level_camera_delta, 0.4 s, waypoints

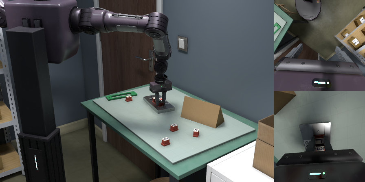R 114 748 1638, 0 100 0, -93 0 -37, 27. L -575 389 1929, 0 100 0, -95 0 31, 110. Base. Camera 797, -1 38 92, 100 2 0

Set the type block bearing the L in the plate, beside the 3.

R500501500500500500521 L500500501500500500500 B500500500
